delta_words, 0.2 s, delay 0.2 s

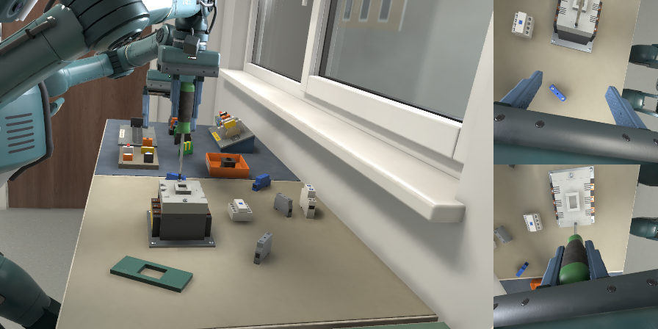R -104 169 858, 0 100 1, -93 0 -37, 29. L -150 228 983, 11 89 -45, -97 -1 -24, 96. Base. Camera 402, 4 29 96, 99 -12 0

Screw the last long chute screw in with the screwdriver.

R down 3 away 1 cw 53 tipleft 1 close 29 L right 0
